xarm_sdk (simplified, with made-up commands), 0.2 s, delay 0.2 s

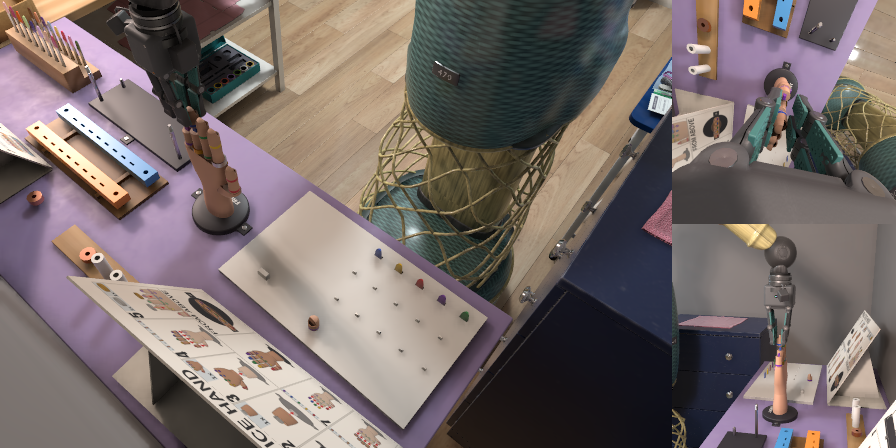R 653 -200 1073, 0 0 -100, -100 -4 0, 18. Camera 952 375 1628, -44 -37 -82, -67 74 2
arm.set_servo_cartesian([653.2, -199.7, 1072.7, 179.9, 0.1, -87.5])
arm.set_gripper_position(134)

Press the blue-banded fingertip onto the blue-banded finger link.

arm.set_servo_cartesian([653.6, -199.4, 1063.6, 179.9, 0.1, -87.2])
arm.set_gripper_position(0)
